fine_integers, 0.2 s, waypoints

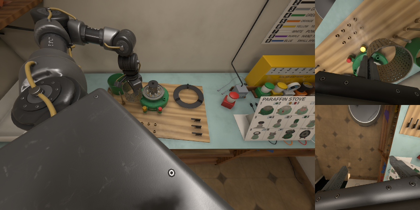R 375 -274 444, 0 0 -100, 48 88 0, 110. L 349 453 238, 0 -1 -100, 22 98 -1, 3. Base. Head 43 56. Camera 102 50 781, 41 39 -83, 69 -73 0
37520,-27403,44398,7798,30414,-71,11000,34876,45273,23756,3486,31165,-117,295,0,0,0,7585,9703

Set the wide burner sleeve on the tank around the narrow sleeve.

37485,-27432,44396,7798,30417,-53,11000,39015,43115,27139,7276,30583,-41,0,-19,5,0,7583,9703
